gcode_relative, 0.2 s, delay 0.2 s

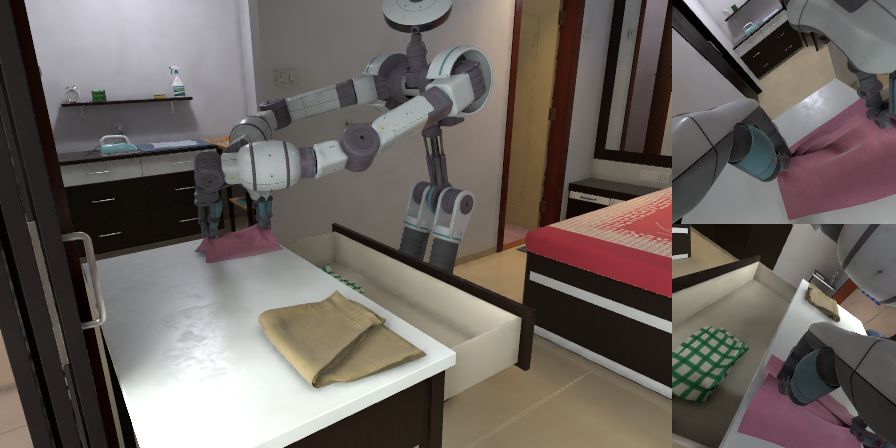R 698 -32 931, 0 -1 -100, 3 100 -1, 0, tips 18 53 151, 27 67 153, 6 67 152. L 869 -38 931, 0 0 -100, 2 100 0, 0, tips 20 -55 151, 27 -67 153, 6 -67 153. Base. Camera 1290 1363 1394, -51 -81 -30, -84 54 -3

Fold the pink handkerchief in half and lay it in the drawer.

T1 G91 G1 X-3.2 Y1.5 Z14.9
T2 G91 G1 X-3.4 Y1.8 Z15.0 A0.0 B0.0 C0.0 S0.2
